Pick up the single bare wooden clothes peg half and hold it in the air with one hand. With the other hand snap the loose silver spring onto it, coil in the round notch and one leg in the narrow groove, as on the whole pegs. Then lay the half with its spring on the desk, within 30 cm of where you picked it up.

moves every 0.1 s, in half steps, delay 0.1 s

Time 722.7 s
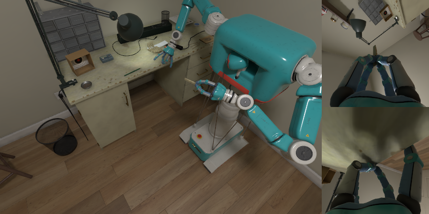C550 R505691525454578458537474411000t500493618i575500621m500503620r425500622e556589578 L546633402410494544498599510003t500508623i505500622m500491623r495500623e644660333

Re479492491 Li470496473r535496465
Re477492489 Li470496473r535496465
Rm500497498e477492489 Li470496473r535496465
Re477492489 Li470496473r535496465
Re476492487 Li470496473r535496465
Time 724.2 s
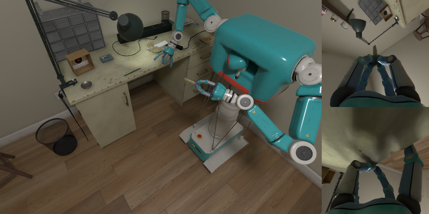C550 R505691525454578458537474411000t500493618i575500621m500503619r425500622e544582570 L546633402410494544498599510003t500508623i505500622m500491623r495500623e644660333

Li470496473r535496465
R502504499m500497499e483498489 Li470496473r535496465
Re483500489 Li470496473r535496465
Li470496473r535496465
Re488500492 Li470496473r535496465
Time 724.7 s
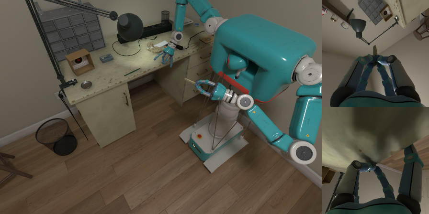C550 R505691525454578458537474411000t500493618i575500621m500503620r425500622e541581568 L546633402410494544498599510003t500508623i505500622m500491623r495500623e644660333

Li470496474r535496465
Rt500499501e485500488 Li470496474r535496465
Rm500497498 Li470496473r535496465
Re485500488 Li470496473r535496465
R506492493 Li470496473r535496465
